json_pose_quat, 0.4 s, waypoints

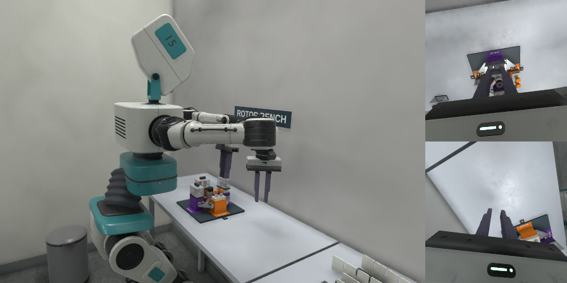R 397 -314 822, 0 0 -100, -84 54 0, 25. L 399 -48 842, -11 -7 -99, 1 -100 7, 28. Base. Camera -306 -1068 1232, 52 84 -18, 85 -52 3
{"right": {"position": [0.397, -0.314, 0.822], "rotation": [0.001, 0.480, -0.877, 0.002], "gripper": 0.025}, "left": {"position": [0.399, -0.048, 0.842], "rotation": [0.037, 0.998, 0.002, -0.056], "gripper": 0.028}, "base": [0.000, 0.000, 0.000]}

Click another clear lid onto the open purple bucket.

{"left": {"position": [0.396, -0.050, 0.840], "rotation": [0.034, 0.998, 0.002, -0.051], "gripper": 0.018}}
